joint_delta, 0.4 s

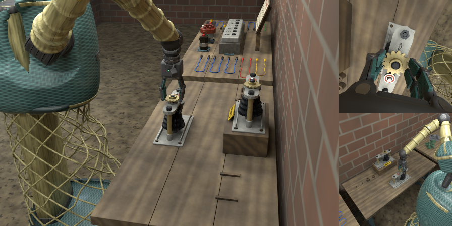R joints 139 39 32 132 -72 -52 -15, 546 -191 173, 0 1 -100, -99 14 0, 59. Torso joints 647. Base. Camera 663 -1577 784, -8 89 -44, 100 8 -3

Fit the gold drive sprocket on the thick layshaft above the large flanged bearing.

R490500501501488502509486 B500500500
